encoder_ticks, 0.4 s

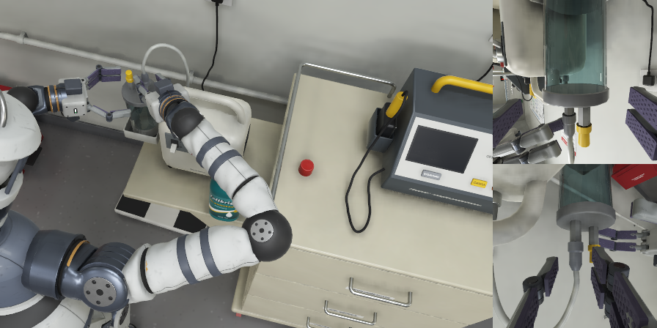R joints 150 65 53 123 -91 -23 24, 467 -141 316, 67 61 -42, -67 74 0, 40. L joints 70 33 121 114 -131 -33 20, 470 -66 250, 51 -84 -17, 86 52 1, 114. Torso joints 429. Camera -163 -435 1132, 50 3 -86, 21 -97 9
3754,2783,2649,3448,1013,1781,2318,40,2850,2424,3423,3348,556,1672,2277,114,429

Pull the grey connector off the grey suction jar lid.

3724,2728,2648,3420,950,1814,2389,0,2864,2340,3407,3258,539,1677,2258,75,428
